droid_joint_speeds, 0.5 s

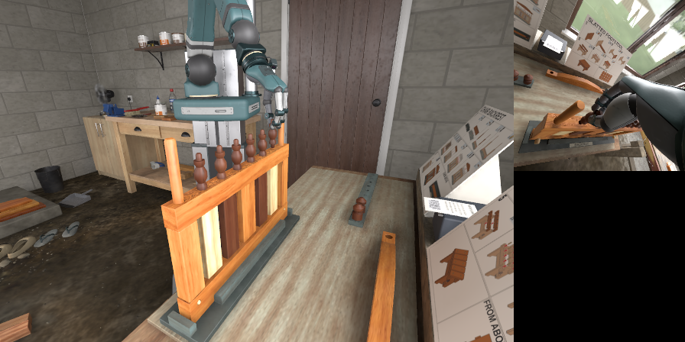R joints -42 17 124 1 -1, 427 344 1097, 2 0 -100, 74 68 2, 10, tips 15 34 124, 21 58 125, 4 60 125. Torso joints 756. Base. Camera 1042 437 1199, -92 -21 -34, -21 98 -2

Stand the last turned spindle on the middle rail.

[0.00, 0.00, 0.01, -0.01, 0.00, 1.00, 0.000, 0.000, 0.000, 0.000, 0.000, 0.000, 0.000, 0.000, 0.000, 0.000, 0.000, 0.000, 0.000]
